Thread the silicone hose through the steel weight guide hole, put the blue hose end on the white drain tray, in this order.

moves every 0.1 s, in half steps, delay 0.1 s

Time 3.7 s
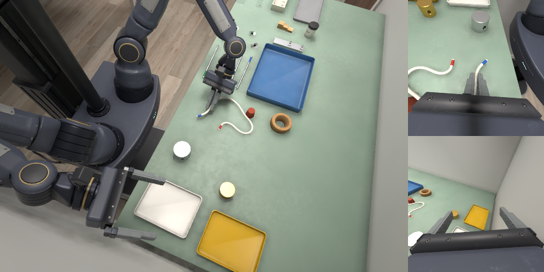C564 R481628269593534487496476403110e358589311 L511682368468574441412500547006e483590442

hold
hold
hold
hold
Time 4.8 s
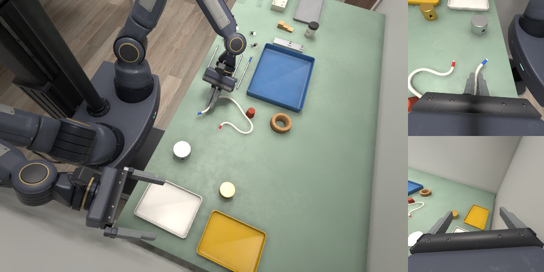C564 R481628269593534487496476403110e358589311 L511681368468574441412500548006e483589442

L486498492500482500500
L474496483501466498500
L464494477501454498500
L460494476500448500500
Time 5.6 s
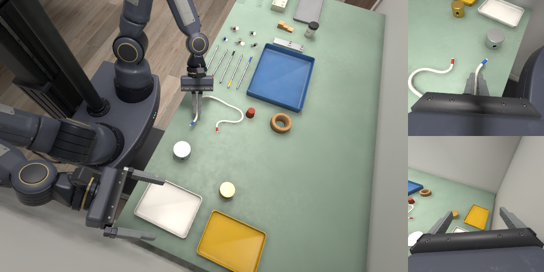C564 R481628269593534487496476403110e358589311 L498680359509575434401500486006e462580442

L458504475500446500500
L457506474500446500500e507496477
L457508472500446500500e532498457
L460508471501450498500e556504436
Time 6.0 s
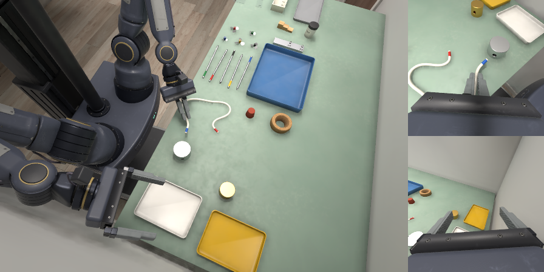C564 R481628269593534487496476403110e358589311 L488682353535575443415499447006e464579437

L466508478503458499500
L474508483502468501500
L486504492500482500500
hold
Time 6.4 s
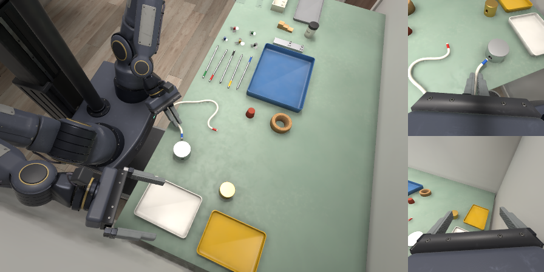C564 R481628269593534487496476403110e358589311 L482684349547575454430500428006e473580424

hold
hold
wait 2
L502498501
hold
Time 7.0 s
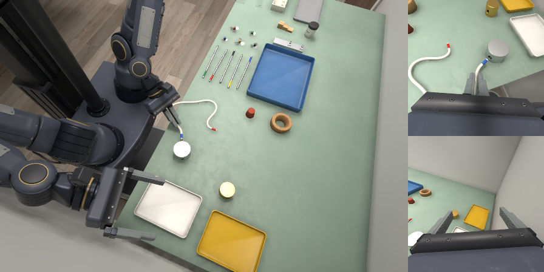C564 R481628269593534487496476403110e358589311 L483683349547575454430500429006e473580424

hold
L498500499
L499504493
L498510488
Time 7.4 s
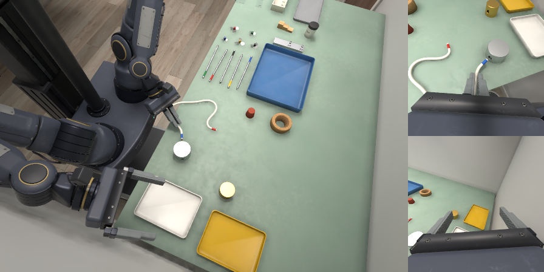C564 R481628269593534487496476403110e358589311 L483684348547575454430500429006e474580423

L500508485
L500504483
L500500483
L501498481
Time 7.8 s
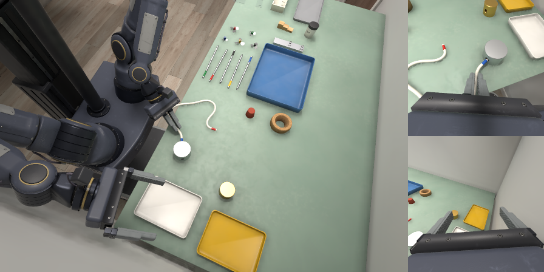C564 R481628269593534487496476403110e358589311 L483685345547575454430500429006e477582418

L501498481
L502498484500502500500
L504498491500514500500
L503500497500526500500
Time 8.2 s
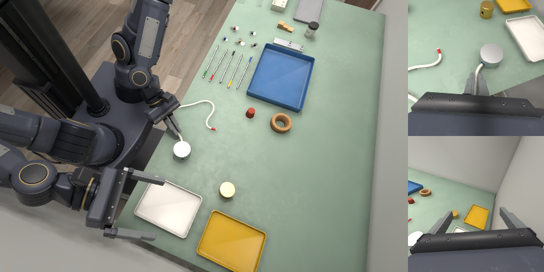C564 R481628269593534487496476403110e358589311 L484685341544575451425500434006e479582417

L504500501498534499500
L504500500498536499500
L505498498498536499500
L506498496500534500500
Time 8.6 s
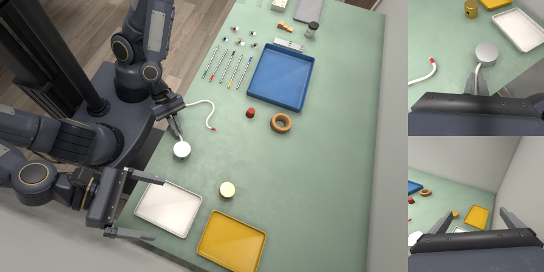C564 R481628269593534487496476403110e358589311 L484685341532575441412500453006e478583425

L506500496500534500500
L505500493500536500500
L506500491498536499500
L504500489497534501500
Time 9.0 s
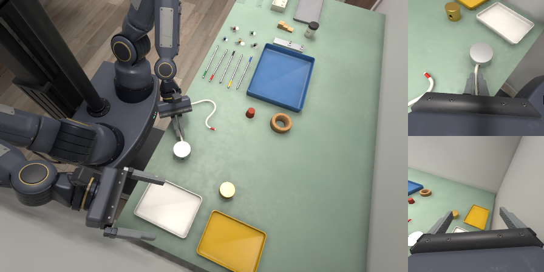C564 R481628269593534487496476403110e358589311 L486685339515575435403501477006e478583430

L505500483499526502500
L504498478500518500500
L501498486
hold
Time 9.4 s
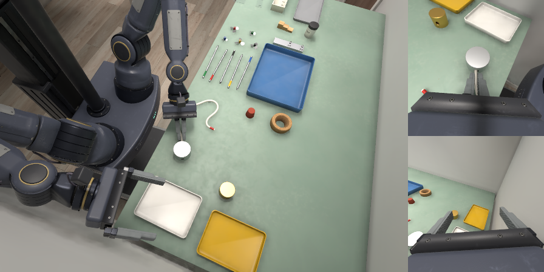C564 R481628269593534487496476403110e358589311 L487685335506574434400500492006e479583427

hold
hold
hold
L499500502500500500517
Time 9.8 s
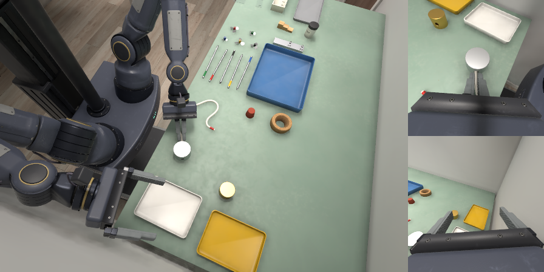C564 R481628269593534487496476403110e358589311 L487685335506574433400500491006e479583427

hold
hold
hold
L499498502500500500512
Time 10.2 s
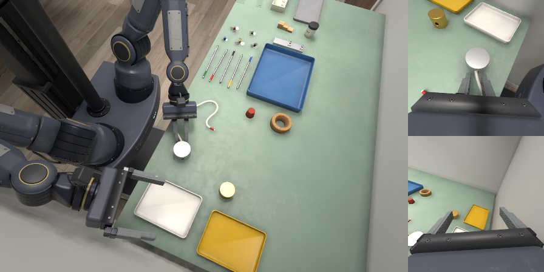C564 R481628269593534487496476403110e358589311 L487685335506574433400500491023e479583427

L497488514
L492476531498500499500
L487482549496502499500
L483496560496502500500
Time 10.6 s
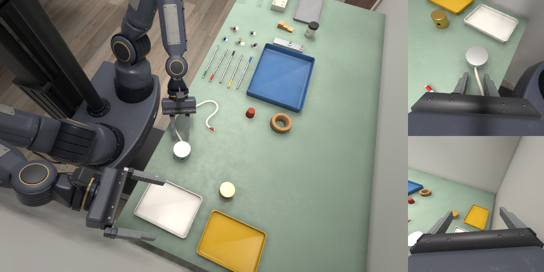C564 R481628269593534487496476403110e358589311 L485682343506573432400500492035e473581433

L483506558496502500500
L485508548
L492504527498502499500
hold
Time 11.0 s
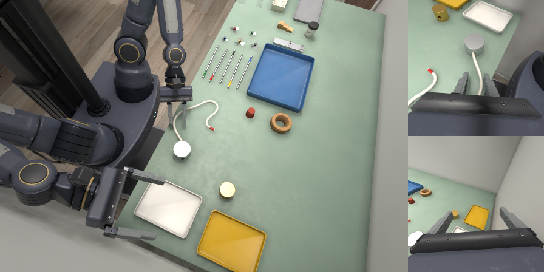C564 R481628269593534487496476403110e358589311 L483683351505572431400501493035e471584445

L497500501
hold
L497502501500498500489
L488510497500490500500
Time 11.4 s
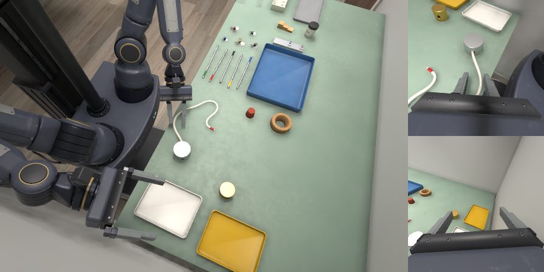C564 R481628269593534487496476403110e358589311 L482683351505572431400500493035e471584445

L476516495500484500500e573552527
L482522497500486500500e585566525
L494524500e574560514
L498518499
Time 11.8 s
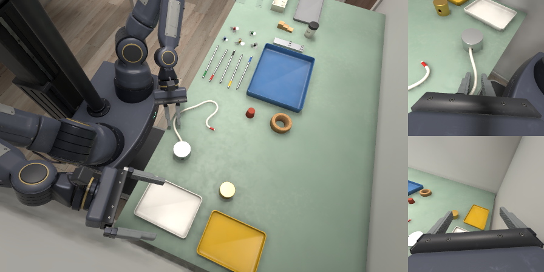C564 R481628269593534487496475403110e358589311 L479688350511572431401500484024e487596450

hold
hold
L499498502500500500475
hold
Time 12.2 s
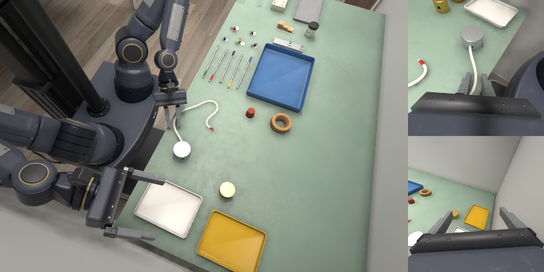C564 R481628269593534487496476403110e358589311 L479689351511572431401500484007e489598450

hold
L498500499
L500500500
L511496500502504501500
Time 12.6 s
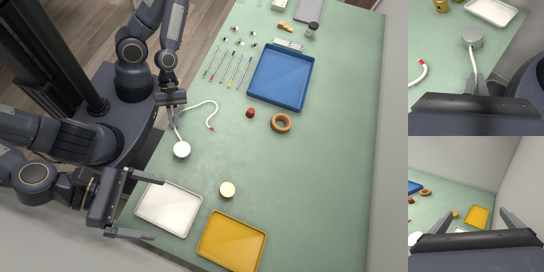C564 R481628269593534487496476403110e358589311 L479689350511572431401500484006e489598450

L522490500502508501500
L527486491502510501500
L525486480502508501500
L521488470
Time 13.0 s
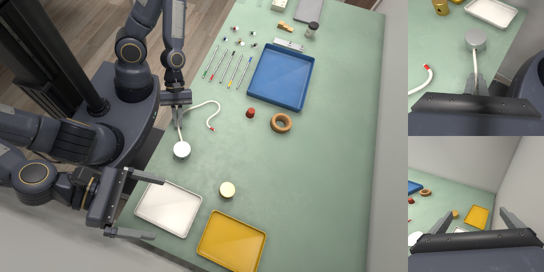C564 R481628269593534487496476403110e358589311 L485686347506573432400500491006e479588443

L513492462501502498500
L507496462
L505498461
L503500465
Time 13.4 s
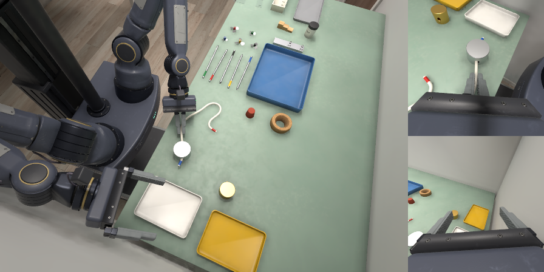C564 R481628269593534487496476403110e358589311 L486686340506573432400500492006e482587434

L503498467
L501498481
hold
L500498500
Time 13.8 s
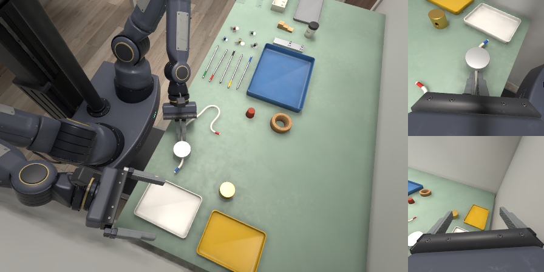C564 R481628269593534487496476403110e358589311 L487686335506573432400500491006e485588431

hold
hold
hold
hold
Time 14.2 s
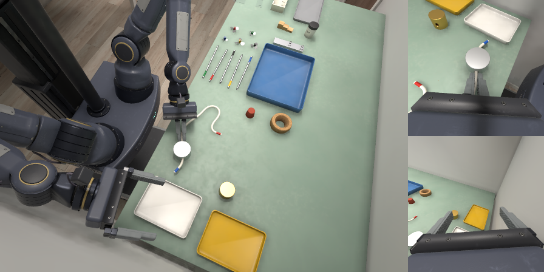C564 R481628269593534487496476403110e358589311 L487686335506573432400500491006e485588431

L497500501500500500518
hold
hold
hold
hold
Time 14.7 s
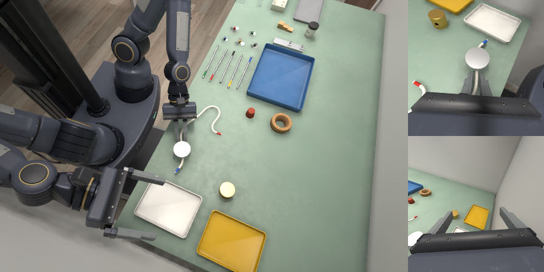C564 R481628269593534487496476403110e358589311 L487686335506573432400500491024e485588431

hold
L499498502500502500512
L497496503500508500500
L497484503499512502500
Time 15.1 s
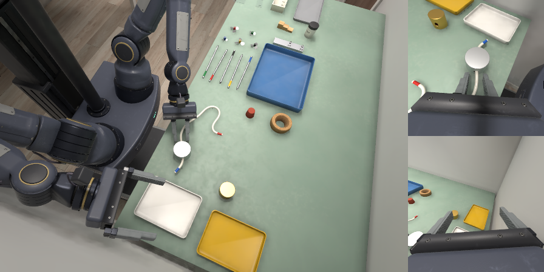C564 R481628269593534487496476403110e358589311 L487686335505573432400500493036e482586429

L497472501497516501500
L497468503496518499500
L495472491497528501500
L490470470497540501500
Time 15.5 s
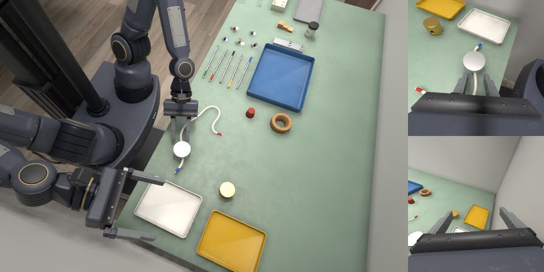C564 R481628269593534487496476403110e358589311 L486680335496572431400500506036e471579424

L486480443497548501500
L486490421495552502500
L487498409495552502500
L487500409495548502500
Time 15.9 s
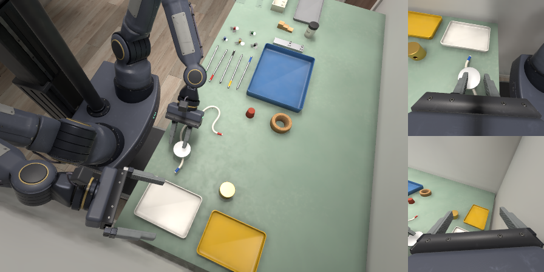C564 R481628269593534487496476403110e358589311 L483677319467570437411499546036e480583410

L487506419496538500500
L494516439496524500500
L497514464497512501500
L500508485
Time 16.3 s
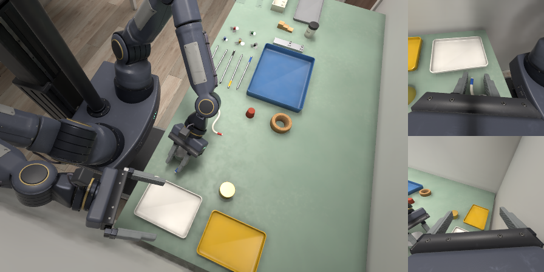C564 R481628269593534487496476403110e358589311 L482679305453568444423499563036e487590395

hold
hold
hold
hold
L499498504
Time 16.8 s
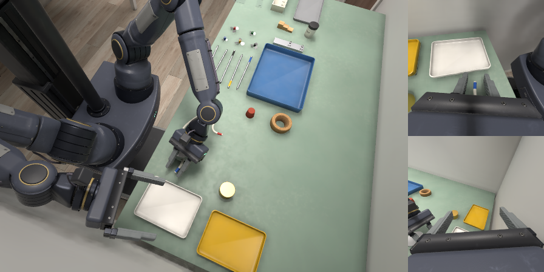C564 R481628269593534487496476403110e358589311 L482680305454568444423500563036e487591395

L499496504
hold
hold
L504514506506496496485
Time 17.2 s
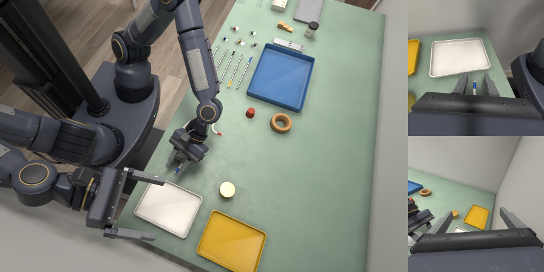C564 R481628269593534487496476403110e358589311 L482680305454569444422500563036e487590395

L508528512510494491500
L506530511507496492500
L503522508503498497500
L502514505
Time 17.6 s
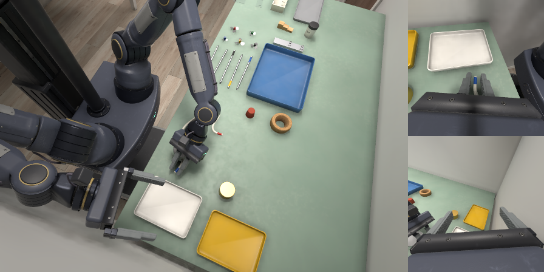C564 R481628269593534487496476403110e358589311 L483685307458573446421500561021e486591393

hold
hold
L499498502500500500479
hold
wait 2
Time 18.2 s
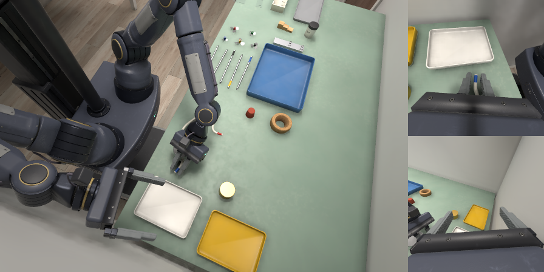C564 R481628269593534487496476403110e358589311 L483686307458573446421500561008e487591393

hold
hold
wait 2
L496492488498494499500
L494484472498486499500
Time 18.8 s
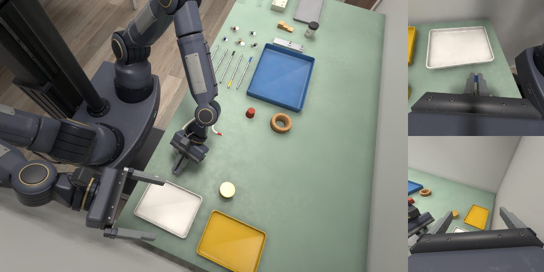C564 R481628269593534487496476403110e358589311 L483686306459573446420500560007e486591393

L494476450497478501500
L496474434495472502500
L501476421495472502500
L506480414493472501500
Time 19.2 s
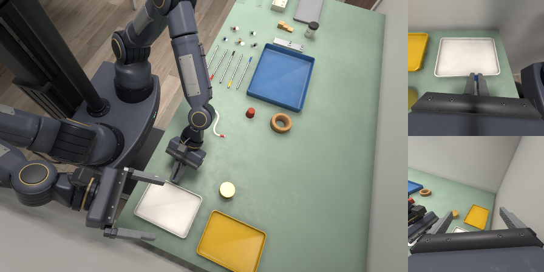C564 R481628269593534487496476403110e358589311 L483681292469571437410500544007e482590387

L508482409493472501500
L507482408493472501500
L506480410493474501500
L507482417494474500500
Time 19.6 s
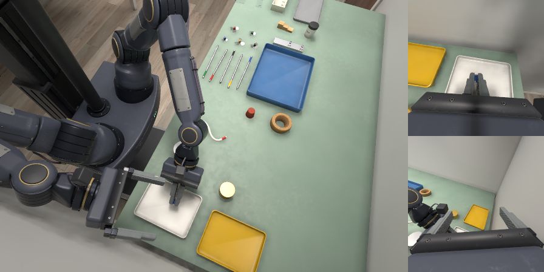C564 R481628269593534487496476403110e358589311 L484677272481568429403500525007e477593376

L507484428494478500500
L506488447496482500500
L507506481
L510526513
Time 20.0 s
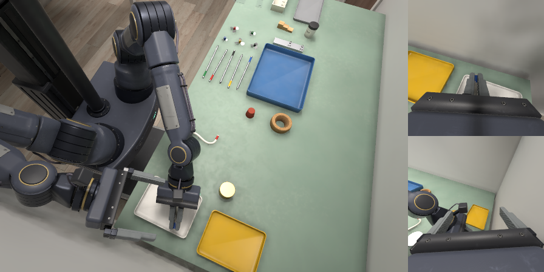C564 R481628269593534487496476403110e358589311 L486676261491566425401500513007e472595368

L512538529
L512542529
L506540522
L503530514
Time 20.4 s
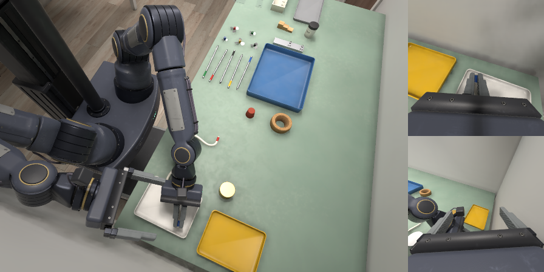C564 R481628269593534487496476403110e358589311 L488684265491566425401500512007e480599370

L499516508
hold
hold
hold
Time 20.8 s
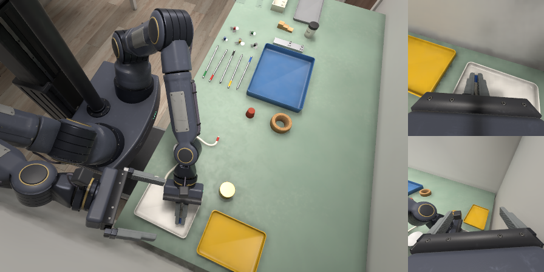C564 R481628269593534487496476403110e358589311 L489687266491566425401500513007e482600371

L499498502500500500525
hold
hold
hold
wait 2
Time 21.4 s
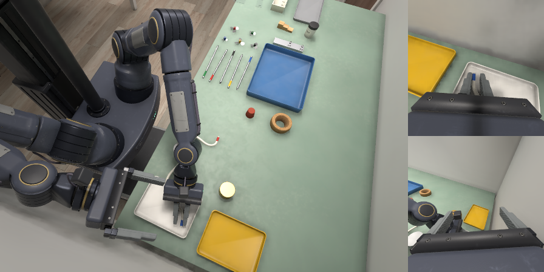C564 R481628269593534487496476403110e358589311 L489687266491566425401500513031e482600371

hold
hold
L499488502
L499472502
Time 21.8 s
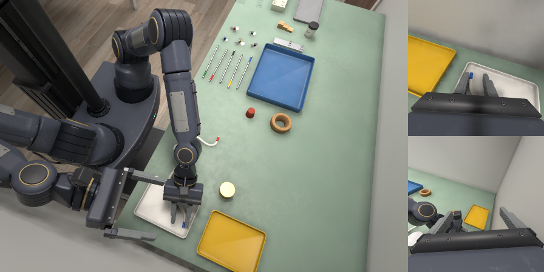C564 R481628269593534487496476403110e358589311 L489686266490566425401500513032e481600371

L500456511498494499528
L502448527500486500500
L503448540500476500500
L505458552500470500500
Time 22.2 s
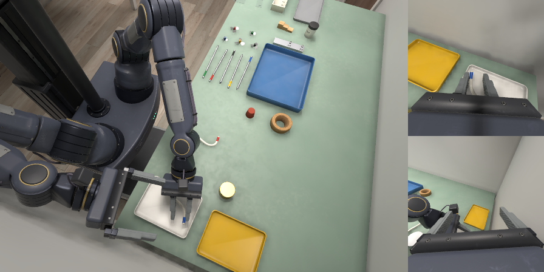C564 R481628269593534487496476403110e358589311 L489676271498566425400500503037e474591376

L506468561500466500500
L508472561500466500500
L508474557500468500500
L506478550500472500500
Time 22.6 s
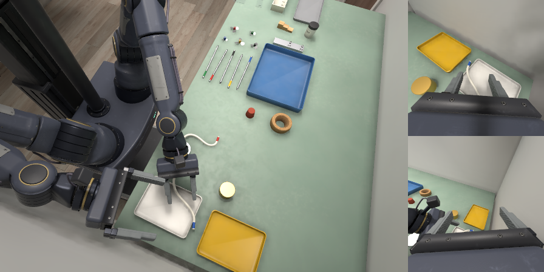C564 R481628269593534487496476403110e358589311 L491670283516565426402500478060e464582385

L503484536500480500500
L502492518
hold
hold
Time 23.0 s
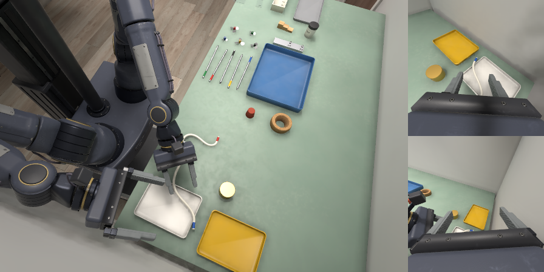C564 R481628269593534487496476403110e358589311 L491668288523565428405500469060e458579387

hold
hold
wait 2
Le486498492
hold
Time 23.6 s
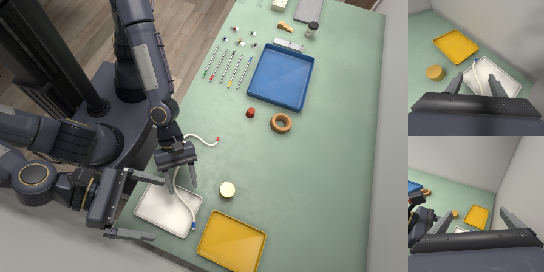C564 R481628269593534487496476403110e358589311 L491668288523566428405500470060e456579386

L499498502e478500491
L502504501500494500464e478502485
R499498502 L501512492500484500500e495506481
L503520486501476498500e513512479
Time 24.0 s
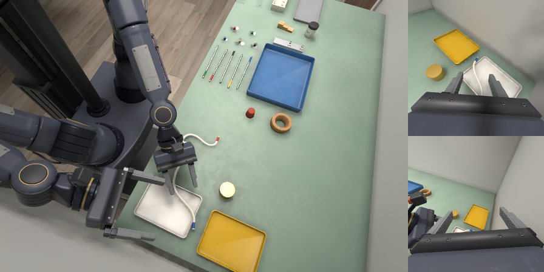C564 R481628269593534487496476403110e358589311 L492670286528566430407500462046e453580383

L504526484502470501500e506516470
L502528484502468501500e490518460
L502528484500468500500
L501530486500468500500
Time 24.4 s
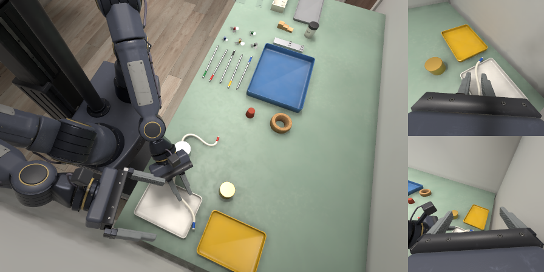C564 R481628269593534487496476403110e358589311 L492677282544566439419500442024e452584375

L503534486500470500500
L502538490502478501500
L500538496500488500500
L500526500
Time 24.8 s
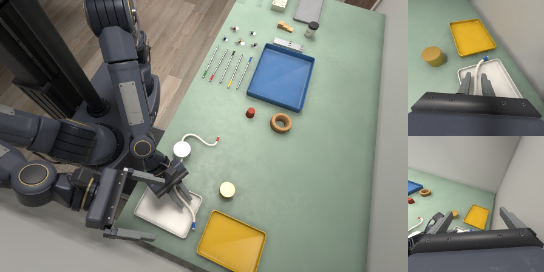C564 R481628269593534487496476403110e358589311 L493684280551567446428500431024e449589366

L499512504
hold
L499498502
L500498500500500500476
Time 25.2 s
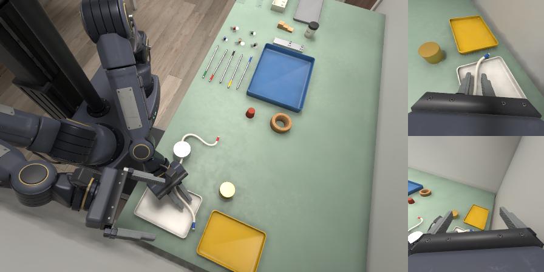C564 R481628269593534487496476403110e358589311 L493686280551567446428500431024e448590365

hold
hold
hold
hold
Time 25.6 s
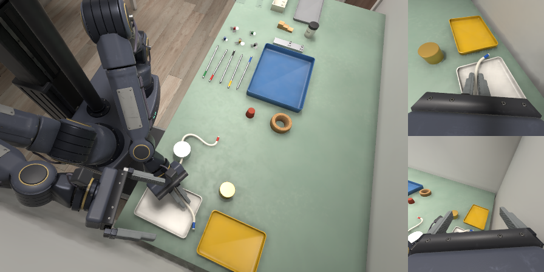C564 R481628269593534487496476403110e358589311 L493685280551567446428500431006e448590365

hold
L492498503500504500500
L481494505500512500500
L470494505500516500500
